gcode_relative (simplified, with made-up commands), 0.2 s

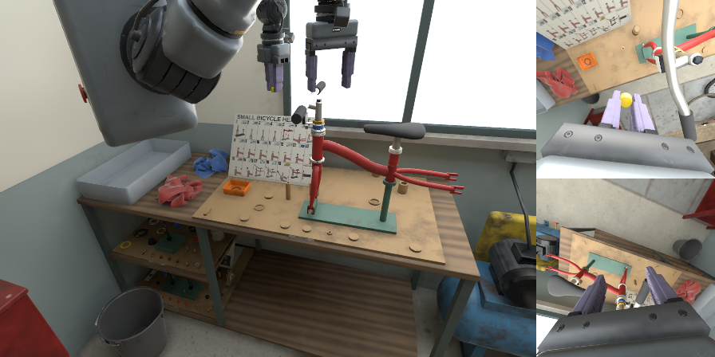R 373 -191 547, 1 0 -100, -94 34 -1, 70. L 408 97 487, 0 0 -100, 17 -98 0, 21. Base. Camera -79 -694 698, 42 75 -50, 85 -52 -6

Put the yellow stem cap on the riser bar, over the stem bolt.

T1 G91 G1 X0.0 Y-0.8 Z-0.2
T2 G91 G1 X34.3 Y-30.9 Z6.2 A0.0 B0.0 C0.0 S0.4
